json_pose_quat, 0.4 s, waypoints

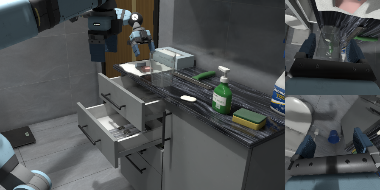R 585 80 1116, 0 0 -100, 0 100 0, 94. L 570 686 959, 39 -43 -82, 75 66 2, 76. Camera 866 -672 1331, -20 89 -40, 97 22 1
{"right": {"position": [0.585, 0.080, 1.116], "rotation": [0.000, -0.001, -1.000, 0.000], "gripper": 0.094}, "left": {"position": [0.570, 0.686, 0.959], "rotation": [0.281, 0.398, 0.866, -0.117], "gripper": 0.076}}

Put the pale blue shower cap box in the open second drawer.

{"right": {"position": [0.584, 0.080, 1.116]}, "left": {"position": [0.539, 0.740, 0.952], "rotation": [0.096, 0.493, 0.864, -0.037]}}
